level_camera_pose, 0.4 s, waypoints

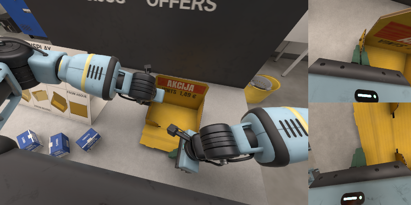R 66 475 129, -39 92 11, 28 0 96, 0. L -5 434 368, 14 83 53, 96 2 -29, 2. Base. Head 12 52. Camera 1299, 0 79 61, 100 0 0
R516619282461592511528500596000 L499608342514583553596502471002 B500500500 E500500

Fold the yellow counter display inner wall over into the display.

R517610287462592511530501595000 L499611341515584552596501470000
